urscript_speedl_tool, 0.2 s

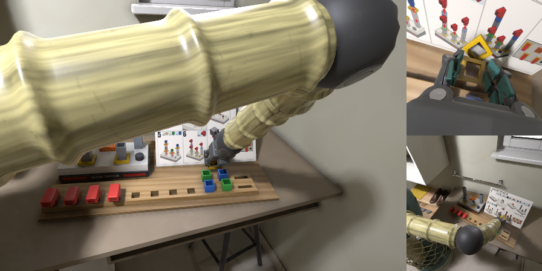R 80 560 779, -12 76 64, 98 0 18, 53. Camera 633, 3 51 86, 100 -6 0

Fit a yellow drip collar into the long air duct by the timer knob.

speedl(in_tool([0.146, -0.079, -0.122, 0.00, 0.00, 0.00]), a=5)
rq_move(148)
